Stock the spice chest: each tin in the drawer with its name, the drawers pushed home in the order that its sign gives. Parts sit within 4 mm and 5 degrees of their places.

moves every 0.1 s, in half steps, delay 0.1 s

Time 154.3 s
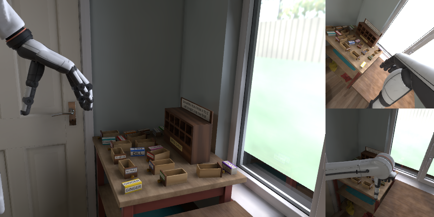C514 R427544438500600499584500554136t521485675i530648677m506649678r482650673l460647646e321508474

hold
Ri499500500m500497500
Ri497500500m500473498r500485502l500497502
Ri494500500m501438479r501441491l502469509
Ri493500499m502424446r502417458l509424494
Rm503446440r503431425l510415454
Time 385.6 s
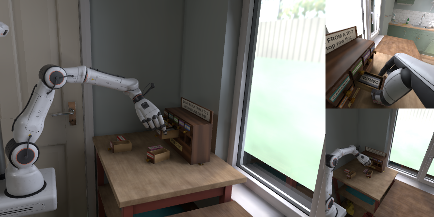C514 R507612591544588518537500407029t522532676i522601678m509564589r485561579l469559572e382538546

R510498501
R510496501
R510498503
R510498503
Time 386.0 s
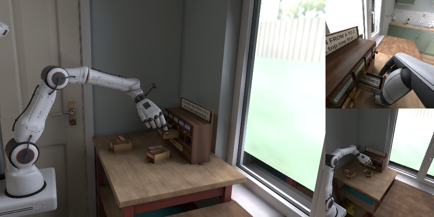C514 R509612592544588518537500407029t522532676i522601678m509564589r485561579l469559572e384539547

R510498501
R510498501
R510498501
R510498503
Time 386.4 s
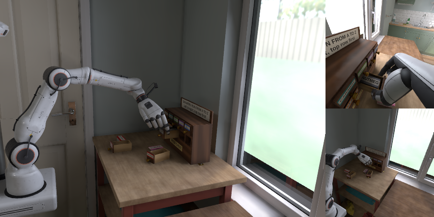C514 R511612593544588518537500407029t522532676i522601678m509564589r485561579l469559572e386540548

R510498503
R510498501
R510498501
R510498501
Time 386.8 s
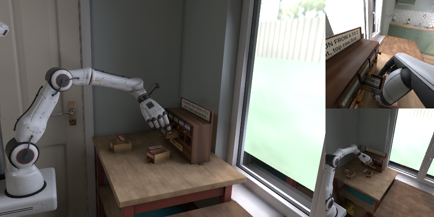C514 R513612593544588517537500407029t522532676i522601678m509564589r485561579l469559572e387541549

R510498501
R510498503
R508498503
hold
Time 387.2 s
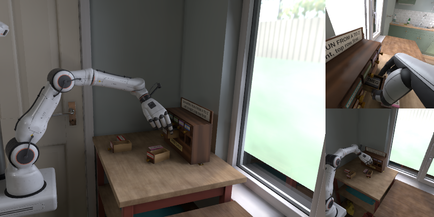C514 R515612595544588517537500407029t522532676i522601678m509564589r485561579l469559572e389543550

R502498498
R500498498
hold
Rt502520496i502482497
R498498498t500506499i500495499
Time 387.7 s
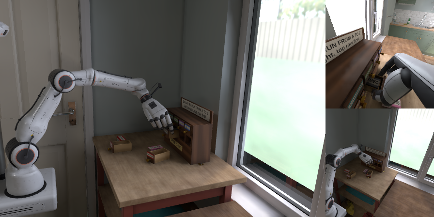C514 R516612595544588518537500407029t522532676i522601678m509564589r485561579l469559572e390543550

R496498497t500499500i500501500
Rt500498500
Rt500498500i500501500
Rt500498500i500501500
R495498495t500493500i500506500m500499503r500499502l500499502
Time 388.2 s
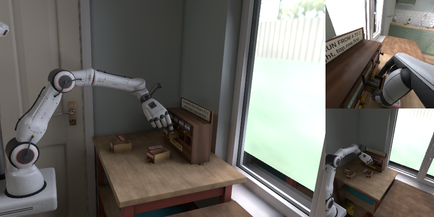C514 R516612595544588518537500407033t522530676i521604678m509564589r485561579l469559572e389543550

R475500488500494500500t500493500i500508500m500499508r500499505l501497504
R456502481500488500500i500505500m500499508r500498505l502496506
R442504479500482500500m500500509r500498509l501498507
R438510485500476500500m500499508r500500506
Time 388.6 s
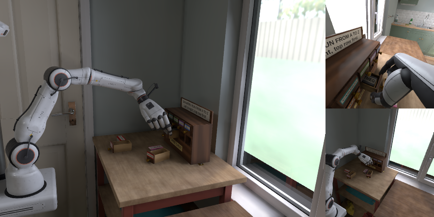C514 R511612593543588520541500409042t522523676i521611678m509563596r486559584l469556577e384539547

R442516495500472500500m500499506r500501505l501499503
R451520505500468502500m500500504r500500503l501500502
R460516512500468502500l501500503
R469510516502472500500m500500501r500499502
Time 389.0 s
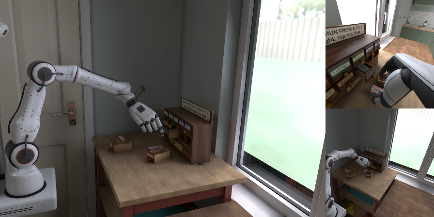C514 R498616592538588528560500420042t522522676i521610678m509562605r486559591l470555582e372533537

R485504516502480500500r500499502
R500500512500488502500
R513498508
R521498507
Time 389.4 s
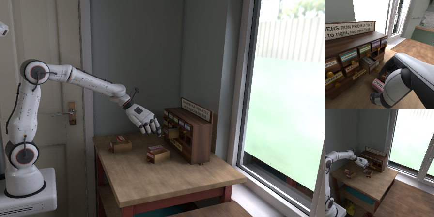C514 R495618597533588534572500431043t522522676i521610678m509562606r486557594l470555585e369532535

R529498508
R537496512
R544496515
R544496517i501502500
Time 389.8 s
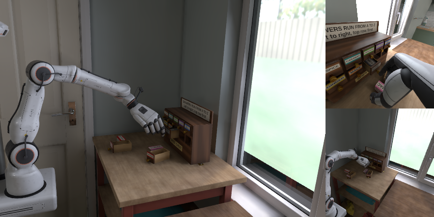C514 R500618599532588534572500430042t522522676i521609678m509562605r486557594l470555585e373533537

R536498514
R525498510
R519496507i501503501
R516496504
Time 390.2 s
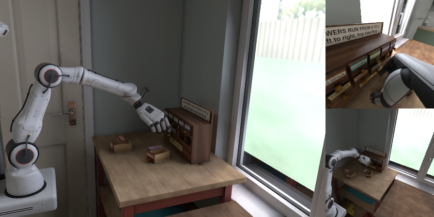C514 R508618602532589534572500430042t522522676i521610678m509562605r486557594l470555585e379536541

hold
R502498498
hold
Ri501503500
R496498499t500504500i501497500
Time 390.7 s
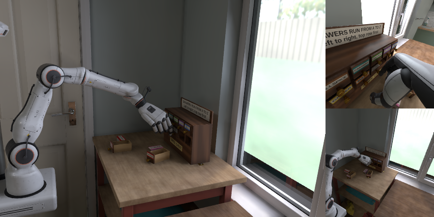C514 R510617602532588534572500430042t522522676i521610678m509562605r486557594l470555585e381537542

R475498494500494500500t499510500i500490500
R453498491500486500500t500503500i500496500
R440496497498476502500t501512498i501488498m500500497r500500497l500500498
R438498507495466503500t501522496i502479495m500499495r500500496l501500496
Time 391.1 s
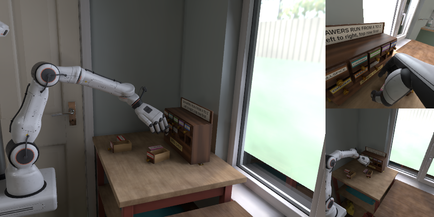C514 R501617602529589536578500438031t522530676i522602678m509562605r486557593l470555584e374533537

R442500511495464503500t500503500i500496500m500500501r500500501l500500501
R442500511495462503500t499496501i499504501l500500502
R441498513495462505500t499491502i498509502m500501503
R443498514495462503500i499503501m500501501
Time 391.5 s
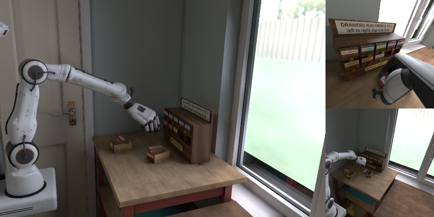C514 R490618605518591538591499459022t521535676i522597677m509561605r486557594l469555584e367531532

R443498514495462503500
R443498514493464503500
R443498514493464503500
R443498514495462503500
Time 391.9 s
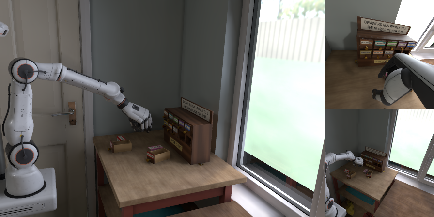C514 R477618608507593537599499485025t521534676i521599678m509562605r486557594l469555584e359530527

R443498516496462501500
R443500516496462501500
R443502516496462501500
R443506516496462501500
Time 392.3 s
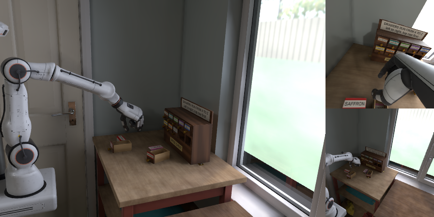C514 R462618612496595532599498517025t521534676i521599678m509562605r486557594l469555584e353529522

R445512516496462501500
R451522515496466501500
R468530509498476502500
R483530506498484500500
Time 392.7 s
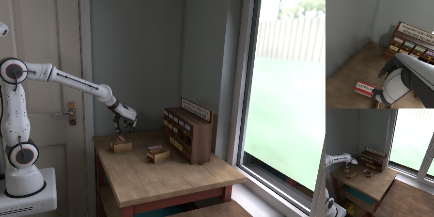C514 R453622614490596527592499538025t521534676i521599678m509562605r486557594l469555584e351529521

R492520501500492500500
hold
hold
hold
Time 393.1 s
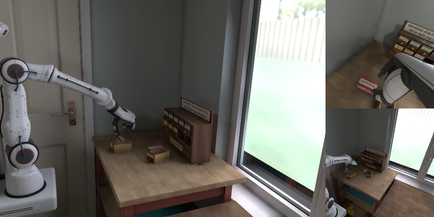C514 R451625614489596526590499543025t521534676i521599678m509562605r486557594l469555584e352529522

hold
hold
R500500500
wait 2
R498502498
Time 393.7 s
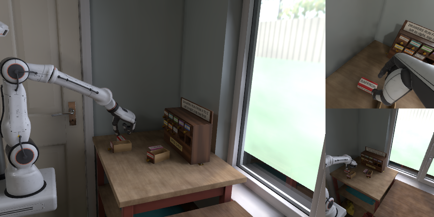C514 R451626615489596526590499543025t521534676i521599678m509562605r486557594l469555584e352529522

R499516496
R499528496500500502500
R498532498
R498526498
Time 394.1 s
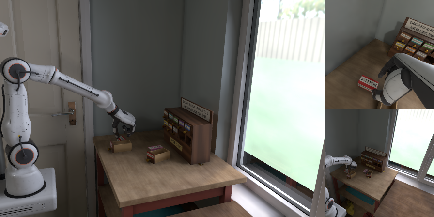C514 R451630614488596526590500543025t521534676i521599678m509562605r486557594l469555584e354529523

R498524498
R499522496
R500514498
hold
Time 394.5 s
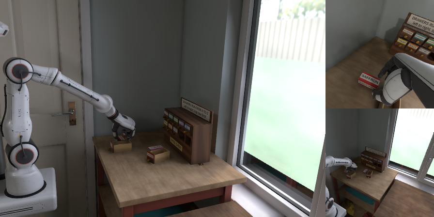C514 R451636614488596526590500543025t521534676i521599678m509562605r486557594l469555584e356530524

hold
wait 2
Rt500503501i500496500
Rt500505501i500494500
Rt500505500i500494500
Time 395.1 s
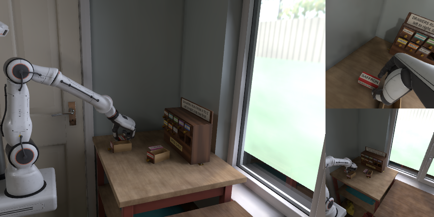C514 R451636614488596526590500543021t521536677i522596678m509562605r486557594l469555584e356530524

Rt500506500i500494500
Rt500506500i500494500
Rt500504499i500495499r500500499
Rt501509497i501490497m500500496r500500496l501501497
Rt501515495i502485495l501501496
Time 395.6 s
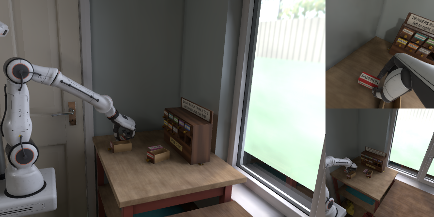C514 R451635614488596526590500543017t521539677i521593679m509562605r486557593l469555584e356530524

R498494498t501516496m500500495r500500496
R500472498498504500500t501517496i502485496m500500495r500500496l501501496
R503448494498508498500r500500496
R513428484496516497500m500500496r500501496l501501497
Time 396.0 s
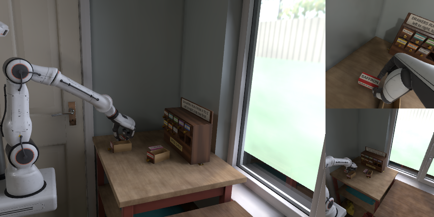C514 R451633614488596525591500542016t521540676i522591678m509562600r486557589l470557580e355529524

R522424473494524499500t502516496m500500496r500501496l500501497
R534432465492530499500
R541448458492534499500m500500496r500501496l500501497
R543462454490536499500m500500496l500501497
